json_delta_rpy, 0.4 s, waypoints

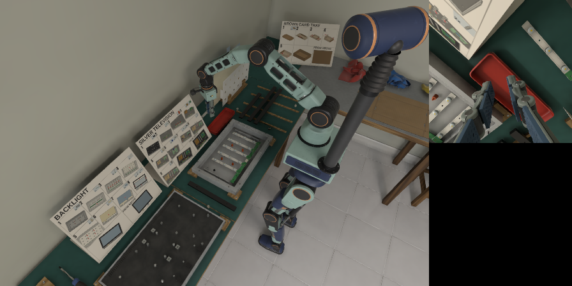R 613 -17 122, -8 -4 -100, 87 -50 -5, 24. Base. Camera -35 966 1226, 34 -55 -76, -84 -54 0

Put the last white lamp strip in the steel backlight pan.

{"arm": {"position": {"x": 92.8, "y": -45.7, "z": -44.5}, "rotation": {"roll": -4.4, "pitch": -0.6, "yaw": 27.8}}, "base": {"forward": -0.1, "left": 0.2, "turn_left": 0.0}}
